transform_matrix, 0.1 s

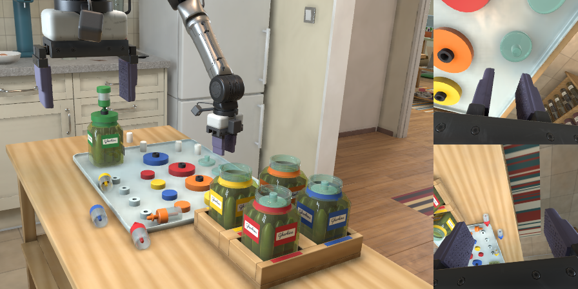R 517 10 1190, 0 0 -100, 0 -100 0, 94. L 32 508 892, 0 0 -100, -26 97 0, 31. Base. Camera 1127 -144 1330, -82 47 -32, 49 87 4
right matrix: 1.000 -0.001 0.000 0.517 -0.001 -1.000 0.000 0.010 0.000 0.000 -1.000 1.190; gripper: 0.094
left matrix: -0.966 -0.260 0.001 0.032 -0.260 0.966 -0.004 0.508 0.000 -0.004 -1.000 0.892; gripper: 0.031
base: 0.000 0.000 0.000

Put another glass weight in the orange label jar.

right matrix: 1.000 -0.001 0.000 0.518 -0.001 -1.000 -0.001 0.010 0.000 0.001 -1.000 1.190
left matrix: -0.966 -0.260 0.002 0.010 -0.260 0.966 -0.001 0.515 -0.001 -0.001 -1.000 0.868
